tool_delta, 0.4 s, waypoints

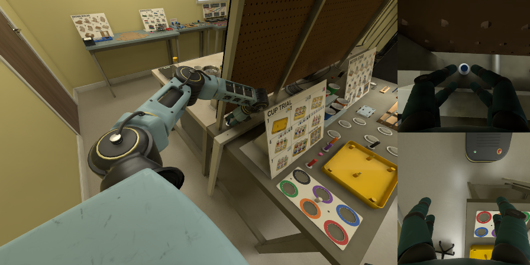R 402 422 -87, 0 100 0, -57 0 82, 112, tips 19 -66 131, 19 66 131, -19 66 131, -19 -66 131. L 180 515 547, -27 88 38, 81 1 58, 24, tips 19 20 131, 19 -20 131, -19 -20 131, -19 20 131. Base. Head 55 48. Camera 564, 0 74 67, 100 0 0

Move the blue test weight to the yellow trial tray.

R500500500500500500500 L497500507500500500501t500500500i500500500m500500500r500500500 B500500500 E499500
